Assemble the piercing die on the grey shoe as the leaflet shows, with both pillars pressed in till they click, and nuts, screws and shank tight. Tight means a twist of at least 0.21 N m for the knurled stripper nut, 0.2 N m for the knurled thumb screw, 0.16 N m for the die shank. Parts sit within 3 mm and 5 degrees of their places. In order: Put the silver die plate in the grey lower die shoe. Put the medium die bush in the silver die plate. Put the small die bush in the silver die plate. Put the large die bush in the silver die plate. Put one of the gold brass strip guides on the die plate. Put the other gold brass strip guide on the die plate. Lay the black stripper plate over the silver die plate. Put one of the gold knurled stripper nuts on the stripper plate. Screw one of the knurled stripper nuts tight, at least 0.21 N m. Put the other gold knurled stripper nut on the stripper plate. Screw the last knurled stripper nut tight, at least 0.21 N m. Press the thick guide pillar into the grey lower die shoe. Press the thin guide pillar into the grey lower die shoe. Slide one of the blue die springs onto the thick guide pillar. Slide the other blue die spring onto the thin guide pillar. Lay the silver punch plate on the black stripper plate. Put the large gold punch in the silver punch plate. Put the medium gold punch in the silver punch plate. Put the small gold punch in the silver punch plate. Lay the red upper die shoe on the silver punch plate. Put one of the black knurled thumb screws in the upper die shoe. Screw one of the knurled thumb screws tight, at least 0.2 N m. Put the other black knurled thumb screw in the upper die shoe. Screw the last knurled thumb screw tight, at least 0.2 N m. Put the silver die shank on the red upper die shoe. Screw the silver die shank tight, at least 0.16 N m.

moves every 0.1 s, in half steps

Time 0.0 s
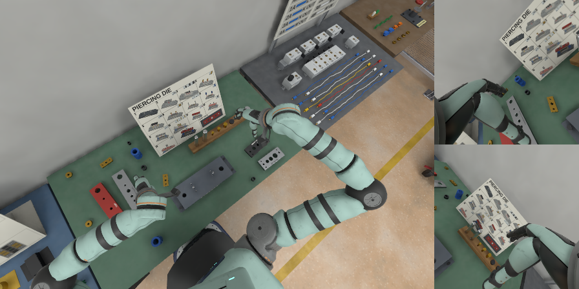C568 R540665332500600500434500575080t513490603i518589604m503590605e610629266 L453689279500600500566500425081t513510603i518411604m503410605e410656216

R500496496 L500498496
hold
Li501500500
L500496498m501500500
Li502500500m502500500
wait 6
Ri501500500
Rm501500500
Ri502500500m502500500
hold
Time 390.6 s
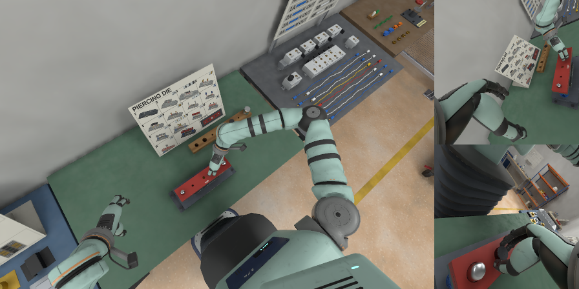C568 R515713304500600500460500408026t513519604i521558606m505559606e590641328 L447653254500600500510500401066t512500604i520421605m505421605e426614161

R500498498500394500500t500497500i500502499m500502499e420520493
R502498498500394500500t500499500
R504496496502394500500
R504498496502394500500i500502500m500502500e414496481
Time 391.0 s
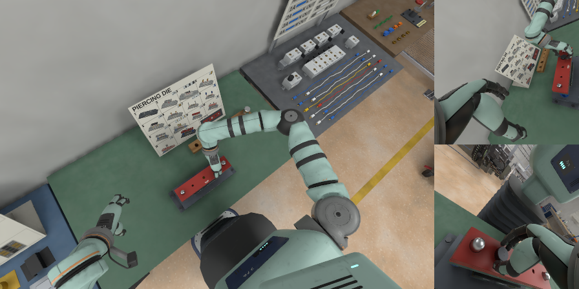C568 R515713303499600499537500407029t513518604i521559605m505560605e574644326 L447653254500600500510500401066t512500604i520421605m505421605e426614160

R502498498502394500500i499502501
R500496500502394500500
R502496500504394498500t500499501
R502498500504394498500
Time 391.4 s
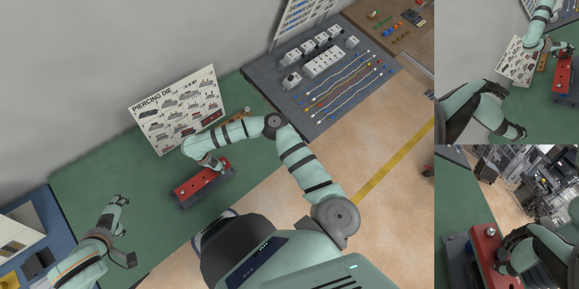C568 R515713303500600499592500462031t512517604i520561606m505561605e559643321 L447653254500600500510500401066t512500604i520421605m505421605e426614160

R504498498504394500500t500502501i500497500m500497500
R504498498502394500500t500506500i500494500m500495500
R504498500502402500500t500506500m500495500
R502498500502440500500t500506500i500494500m500494500
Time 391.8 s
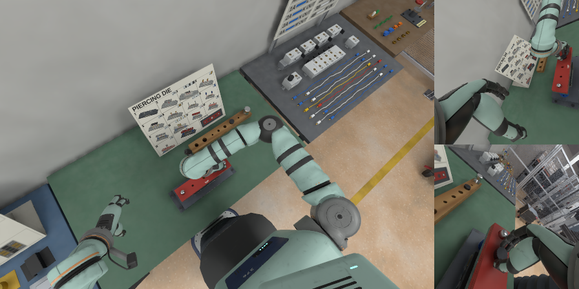C568 R515713303500600500594500534023t513520605i520556606m505557606e555644319 L447653254500600500510500401066t512500604i520421605m505421605e426614160

R502496500502480500500t500501500i500494500m500494500
Ri500499500m500494500
Rt500506498i500497499m500498499
R502498500500508502500t500510497
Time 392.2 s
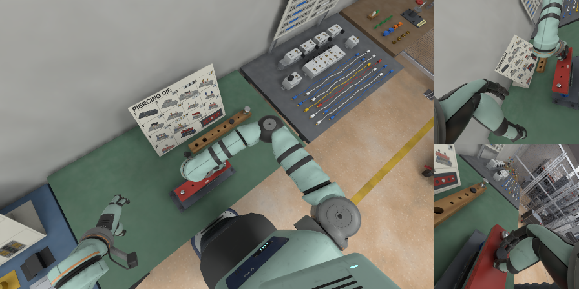C568 R515713303500600500593500537021t513521605i520554606m505554606e555644319 L447653254500600500510500401066t512500604i520421605m505421605e426614160

R502498498500544502500t500508498
R504498500500584500500t500506499
R504498500500600500500t501506499i499497499
R504496500500604500500t502507499m500497499
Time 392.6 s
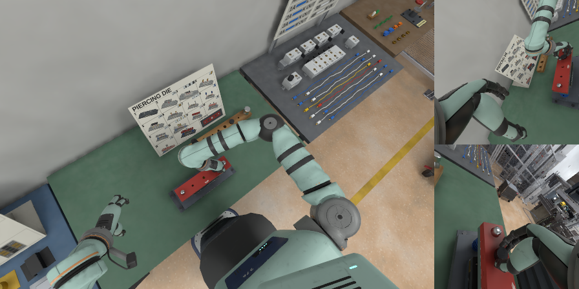C568 R515713303500600501597500476021t512522605i521555606m505555606e556643319 L446653254501600500510500401066t512500604i520421605m505421605e426614160

R504496500500604500500 L506496500
R504498500498604502500i499496499
R504498500498606502500m500496498
R504498500500606500500
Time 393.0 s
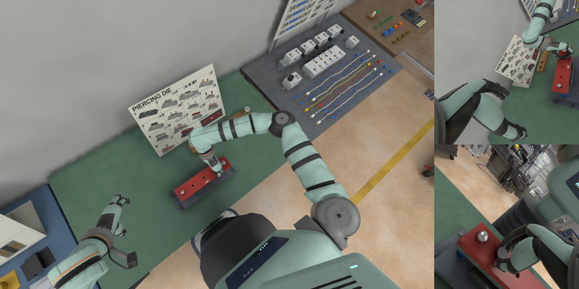C568 R515714303500600500550500414020t512522605i520555606m505555605e566643323 L447653254500600500510500401066t512500604i520421605m505421605e426614160

R502496500500604500500
R504496500500604502500e582496517
R504498500500606502500
R504498500500604502500t502505499i499497499m500497499
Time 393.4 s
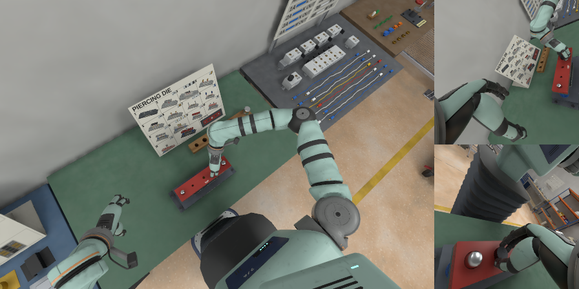C568 R515714303501600501473501404020t512522605i520555606m505556605e583643327 L447653254500600500510500401066t512500604i520421605m505421605e426614160

R504498500498604502500t501502500i500499500m500499500e576480503
R504496500498590502500t500499500i500501500m500501500
R504496500500516502500t500498500i500501500m500501500
R502498500500438502500t500497500i500502500m500501500
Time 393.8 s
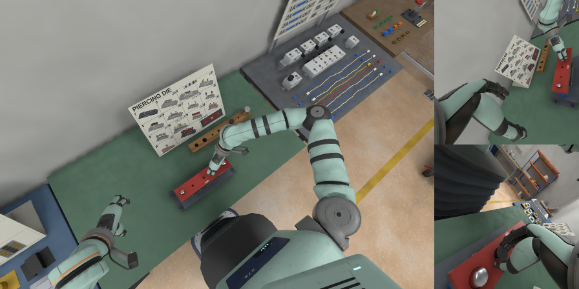C568 R515713303500600501443501418024t513521605i521557606m505558606e593640327 L447653254500600500510500401066t512500604i520421605m505421605e426613160

R500498500500402502500t500497500i500502500m500502500e434524499
R502498498500396500500t500495500i500505500m500505500
R502498496500394500500t500497500i499505499m500505499
R502496496502394500500i499503499m500502499
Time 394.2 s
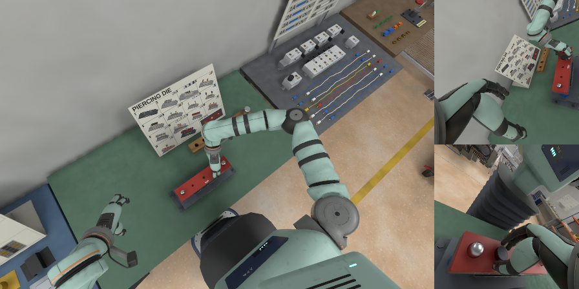C568 R515714304499600499518499402032t512517605i520562605m505562605e578644326 L447653254500600500510500401066t512500604i520421605m505421605e426614161

R504496496502394498500e414496479
R504496498502394498500i500499500
R502498500502396500500
R502500500504396500500
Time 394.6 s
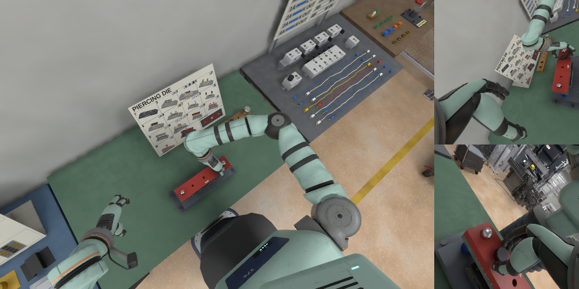C568 R515714303499600499583500444032t512517605i520562605m505562605e562644322 L447653254500600500510500401066t512500604i520421605m505421605e426614160

R502498500504394500500
R504498500504394500500t500504499i500498500m500498500
R504498498504394500500t500506499i500495500m500496500
R502496498502402500500t500506500m500496500
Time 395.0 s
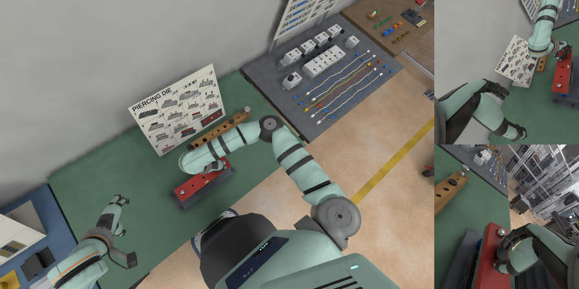C568 R515713303499600499598501521026t513520604i520559605m505559605e556644319 L447653254500600500510500401066t512500604i520421605m505421605e426614160

R502496498502440500500t500501500i500495500m500496500
R504498500502480500500t500498500i500495500m500496500
Ri500497500m500496500
Ri500501500m500496500
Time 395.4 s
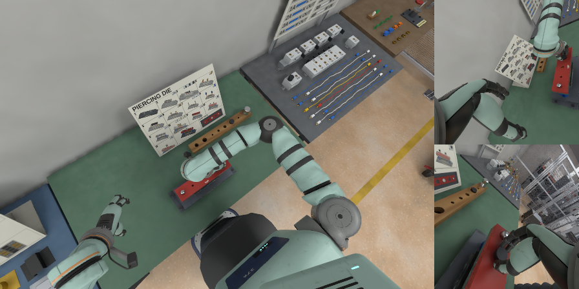C568 R515713303500600500593500537023t513519604i520555605m505555605e556645319 L447653254500600500510500401066t512500604i520421605m505421605e426614161

R502498500500508500500m500498500
R502498498500544500500t500505499i500497499
R502498498500584500500
R502496500500602500500
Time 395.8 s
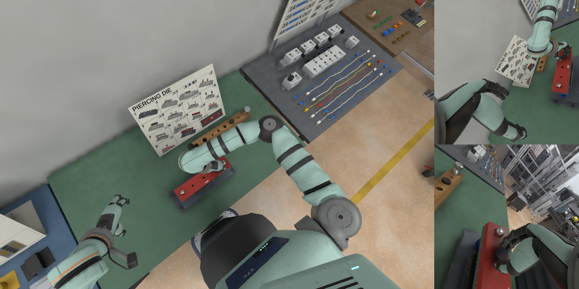C568 R515714303500600500600500495022t512520604i521555605m505555605e555643319 L447653254500600500510500401066t512500604i520421605m505421605e426614160

R502496502500604502500t502503500
R502498500500604502500t502504500m500498499
R504498500500604500500i499497500m500497499
R504498500498606500500m500496498
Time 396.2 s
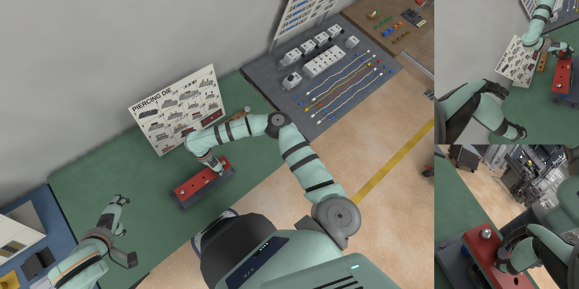C568 R515714303500600501567500426021t512521604i521554605m505556605e562643322 L447653254500600500510500401066t512500604i520421605m505421605e426614160

R502498500498606502500t501504499
R502498500500604502500e576500521
R502496500500604502500i499497499
R502498500498604502500
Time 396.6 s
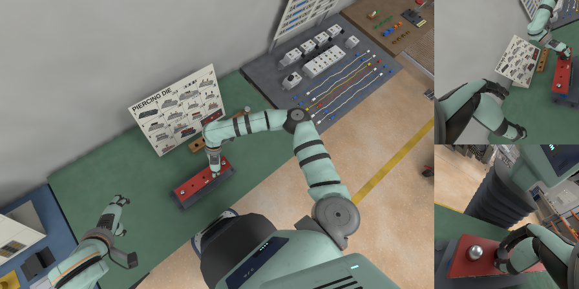C568 R515714303500600501493501400021t513521604i520555606m505555605e578644327 L447653254501600500510500401066t512500604i520421605m505421605e426614160

R502498502498604502500t501503499i499498499m500497499e582488507
R504498502500606502500t500501500i500499500m500499500
R504498500500590502500t500499500i500500501m500501500
R504498500500516502500t499498500i500501500m500501500
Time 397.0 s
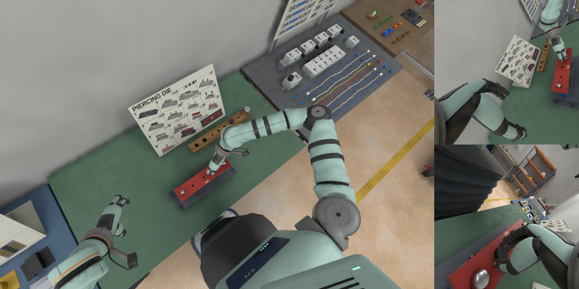C568 R515714303500600501433500425023t513521604i521556606m505557606e594639327 L447653254500600500510500401066t512500604i520421605m505421605e426614160

R502498500500438500500t500497500i500501500m500501500e462522500
R500498500500402500500t500497500i500502499m500502499
R500498498500394500500t500496500i500503499m500503499e420516495
R502498498500394500500t500499500
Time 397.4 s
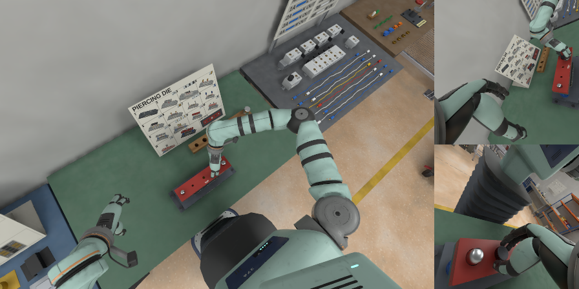C568 R515714304499600500498500400029t513518604i521559605m505560605e582644327 L447653255500600500510500401066t512500604i520421605m505421605e426614161

R504496496500394500500i500503500m500502500
R504494496502394500500t500500501i500503500e412496479
R502496498504394500500
R502498498504394498500i499501500
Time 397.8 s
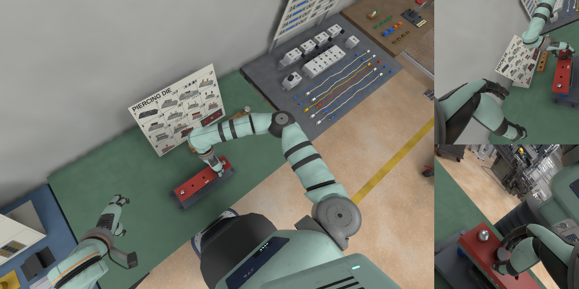C568 R515713303499600499571500429031t513517605i521562605m505561605e565644323 L447653254500600500510500401066t512500604i520421605m505421605e426613160

R502500498502394498500
R502498500502394500500
R504498502504396500500t500504500i500497500m500498501
R504498500504396500500t500506500i500495500m500496501
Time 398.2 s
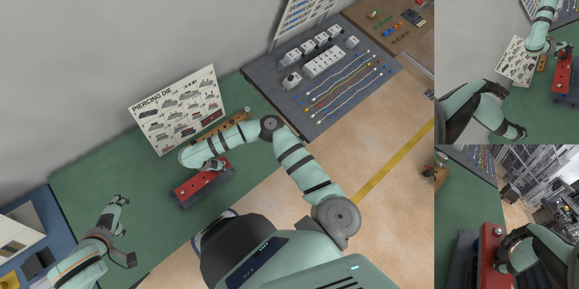C568 R515714303500600499600500501029t513519605i520561605m505560605e556644319 L447653254501600500510500401066t512500604i520421605m505421605e426613160

R504496498502402500500t500506500i500495500m500496500
R502496498502438500500t500501500i500495500m500494500
Ri500495500m500494500
Ri500495500
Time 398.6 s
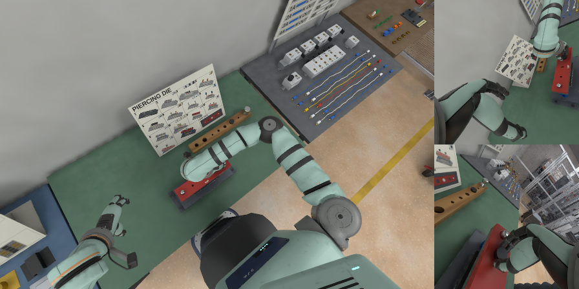C568 R515714303500600500593500537022t513520605i520556606m505555606e556645319 L447653254500600500510500401066t512500604i520421605m505421605e426613160

Rt500506499i500499500m500499499
R502498500500506500500t500510498i500499499m500499498
R502498500500544500500
R504498500500584500500i499497499m500497499
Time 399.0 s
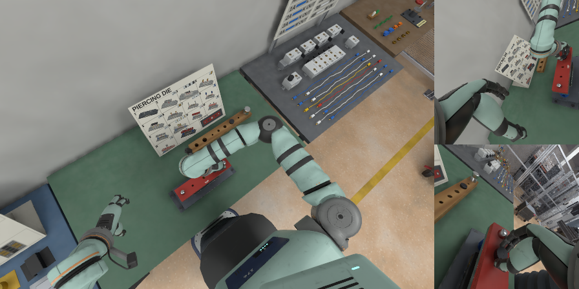C568 R514714303500600500599500515021t512522605i520556605m505556605e555644319 L447653254500600500510500401066t512500604i520421605m505421605e426613160

R504498500500602502500t502509498
R504498500500606502500t502508498m500496499
R504498500500604500500
R504496500500604500500
